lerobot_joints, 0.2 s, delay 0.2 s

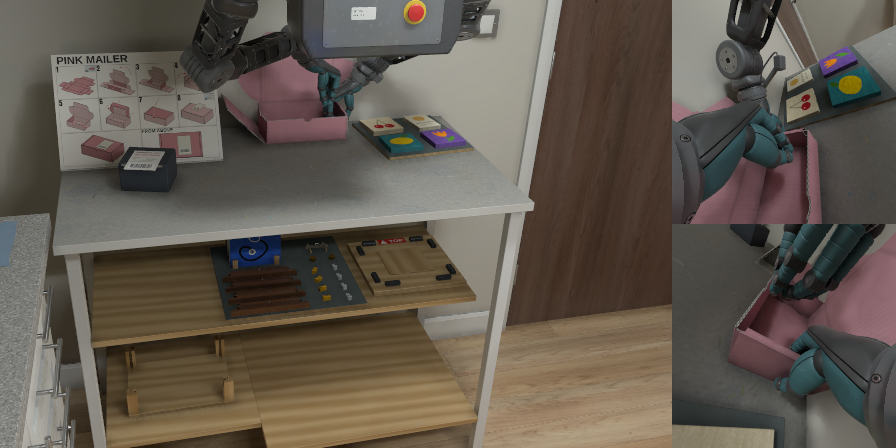R joints 56 22 -88 47 115 -45 -78, 582 -111 923, 0 0 -100, 16 99 0, 6, tips 16 37 123, 21 57 124, 5 59 124, -13 62 121. L joints 36 16 -58 85 45 -55 -14, 512 -53 1017, 4 0 -100, -45 89 -2, 0, tips 15 -40 125, 21 -52 126, 4 -51 125, -12 -51 122. Torso joints 753. Base. Camera -1503 495 1732, 85 -25 -47, -26 -96 4
{"right_j1.pos": 56.4, "right_j2.pos": 21.7, "right_j3.pos": -88.0, "right_j4.pos": 47.3, "right_j5.pos": 114.7, "right_j6.pos": -44.7, "right_j7.pos": -77.7, "right_grip.pos": 6, "right_thumb_x.pos": 15.9, "right_thumb_y.pos": 37.3, "right_thumb_z.pos": 123.2, "right_index_x.pos": 21.3, "right_index_y.pos": 56.6, "right_index_z.pos": 124.2, "right_middle_x.pos": 4.7, "right_middle_y.pos": 59.1, "right_middle_z.pos": 124.0, "right_ring_x.pos": -12.6, "right_ring_y.pos": 62.3, "right_ring_z.pos": 121.1, "left_j1.pos": 35.8, "left_j2.pos": 16.2, "left_j3.pos": -58.0, "left_j4.pos": 85.0, "left_j5.pos": 44.7, "left_j6.pos": -55.3, "left_j7.pos": -13.9, "left_grip.pos": 0, "left_thumb_x.pos": 15.1, "left_thumb_y.pos": -40.2, "left_thumb_z.pos": 124.8, "left_index_x.pos": 21.2, "left_index_y.pos": -51.5, "left_index_z.pos": 125.7, "left_middle_x.pos": 4.3, "left_middle_y.pos": -50.5, "left_middle_z.pos": 124.9, "left_ring_x.pos": -12.4, "left_ring_y.pos": -50.9, "left_ring_z.pos": 121.8, "t1.pos": 753.4, "forward.pos": 0.0, "left.pos": 0.0, "turn_left.pos": 0.0}

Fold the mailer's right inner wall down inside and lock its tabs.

{"right_j1.pos": 56.2, "right_j2.pos": 21.4, "right_j3.pos": -87.9, "right_j4.pos": 46.8, "right_j5.pos": 114.7, "right_j6.pos": -44.6, "right_j7.pos": -77.9, "right_grip.pos": 0, "right_thumb_x.pos": 14.9, "right_thumb_y.pos": 49.2, "right_thumb_z.pos": 119.2, "right_index_x.pos": 21.1, "right_index_y.pos": 52.4, "right_index_z.pos": 122.8, "right_middle_x.pos": 3.9, "right_middle_y.pos": 55.3, "right_middle_z.pos": 123.0, "right_ring_x.pos": -12.4, "right_ring_y.pos": 61.0, "right_ring_z.pos": 120.6, "left_j1.pos": 41.0, "left_j2.pos": 13.2, "left_j3.pos": -60.0, "left_j4.pos": 76.5, "left_j5.pos": 60.8, "left_j6.pos": -57.3, "left_j7.pos": -37.3, "left_grip.pos": 0, "left_thumb_x.pos": 15.1, "left_thumb_y.pos": -45.0, "left_thumb_z.pos": 123.7, "left_index_x.pos": 20.3, "left_index_y.pos": -47.7, "left_index_z.pos": 124.8, "left_middle_x.pos": 4.3, "left_middle_y.pos": -49.4, "left_middle_z.pos": 125.0, "left_ring_x.pos": -12.4, "left_ring_y.pos": -50.8, "left_ring_z.pos": 121.8, "t1.pos": 753.2, "forward.pos": 0.1, "left.pos": -0.2, "turn_left.pos": 0.0}
